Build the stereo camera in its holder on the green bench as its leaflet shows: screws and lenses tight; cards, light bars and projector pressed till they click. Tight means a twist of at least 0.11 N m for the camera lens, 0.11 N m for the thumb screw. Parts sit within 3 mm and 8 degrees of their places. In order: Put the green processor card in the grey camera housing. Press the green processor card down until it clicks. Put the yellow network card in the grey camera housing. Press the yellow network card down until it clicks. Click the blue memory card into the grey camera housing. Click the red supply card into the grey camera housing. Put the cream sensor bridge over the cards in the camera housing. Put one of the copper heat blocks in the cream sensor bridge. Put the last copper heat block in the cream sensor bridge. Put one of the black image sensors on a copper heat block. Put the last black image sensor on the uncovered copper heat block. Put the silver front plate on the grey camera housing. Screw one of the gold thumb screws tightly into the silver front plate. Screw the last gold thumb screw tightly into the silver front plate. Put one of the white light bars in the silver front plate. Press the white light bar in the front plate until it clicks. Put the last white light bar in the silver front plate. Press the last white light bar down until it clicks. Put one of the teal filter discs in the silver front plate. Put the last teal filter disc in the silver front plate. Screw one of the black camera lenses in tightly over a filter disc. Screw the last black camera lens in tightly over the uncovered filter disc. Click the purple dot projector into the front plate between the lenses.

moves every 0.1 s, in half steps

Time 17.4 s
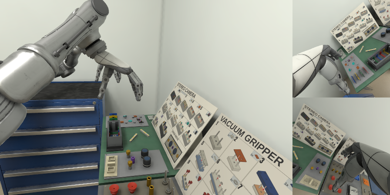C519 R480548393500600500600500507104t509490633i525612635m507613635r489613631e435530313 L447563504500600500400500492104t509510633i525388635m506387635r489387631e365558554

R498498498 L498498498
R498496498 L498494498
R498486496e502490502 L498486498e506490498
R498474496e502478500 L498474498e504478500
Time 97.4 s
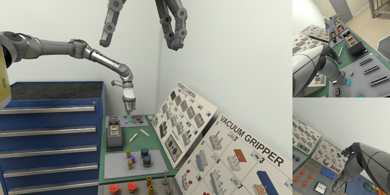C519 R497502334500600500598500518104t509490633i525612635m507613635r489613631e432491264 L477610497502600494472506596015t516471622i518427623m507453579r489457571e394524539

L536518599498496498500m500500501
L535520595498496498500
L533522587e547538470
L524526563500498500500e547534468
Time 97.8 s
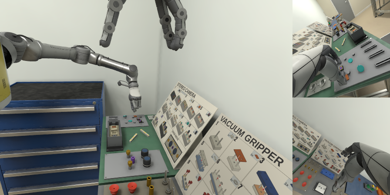C519 R497502334500600500598500518104t509490633i525612635m507613635r489613631e432491264 L485616519503600491470509595015t516471622i518427623m507453580r489456571e400532535

L515528537e539530471
L507518516
L500506504
L498500500
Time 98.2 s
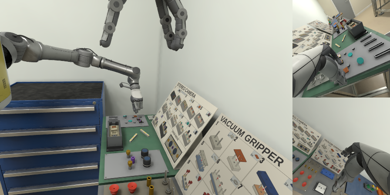C519 R498502334500600500598500518104t509490633i525612635m507613635r489613631e432491264 L487619522503600491469509595015t516471622i518427623m507453580r489456571e404536532

hold
hold
L498498498
hold
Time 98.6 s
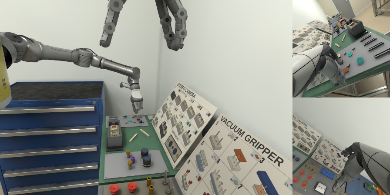C519 R498502334500600500598500518104t509490633i525612635m507613635r489613631e432491264 L487619522503600492469509595015t516471622i518427623m507453580r489456571e404536532

hold
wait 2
L498512498
L498528498500502500500
L498532496
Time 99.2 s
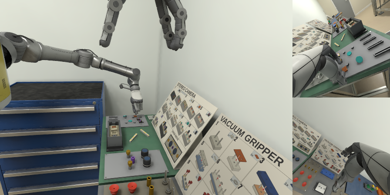C519 R497502334500600500598500518104t509490633i525612635m507613635r489613631e432491264 L487622522502600492470509595015t516471622i518427623m507453580r489456571e405538530

L498524496
L498510496
hold
L496498498
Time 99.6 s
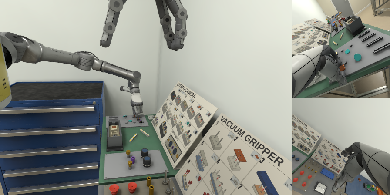C519 R498502334500600500598500518104t509490633i525612635m507613635r489613631e432491264 L487626522502600492470509595015t516471622i518427623m507453580r489456571e406541529

Lt500498500i500501500
Lt501495500i501505500
Lt501495500
Lt501495500i501505500
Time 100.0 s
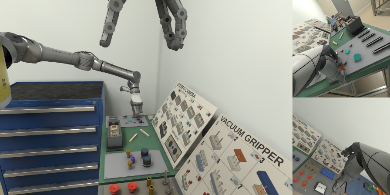C519 R498502334500600500598500518104t509490633i525612635m507613635r489613631e432491264 L487626522502600492470509595009t517467622i518431623m507453580r489456571e406541529

Lt501495500i500504500
Lt501495500i500504500
Lt501495500i500502500
Lt500497499i500503499m500500499
